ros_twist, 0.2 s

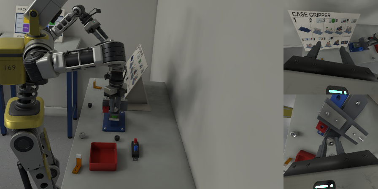R 384 -86 110, 0 0 -100, 83 56 0, 26. L 393 354 329, 66 -34 -67, -46 -89 0, 62. Base. Camera 99 -1420 821, 27 87 -42, 96 -26 8

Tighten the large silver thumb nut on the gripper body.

right_twist: {linear: {x: 0.000, y: 0.000, z: 0.000}, angular: {x: 0.00, y: 0.00, z: -1.86}}
right_gripper: {position: 0.000}
left_twist: {linear: {x: 0.000, y: 0.000, z: 0.000}, angular: {x: 0.00, y: 0.00, z: 0.00}}
left_gripper: {position: 0.062}
cmd_vel: {linear: {x: 0.000, y: 0.000}, angular: {z: 0.00}}
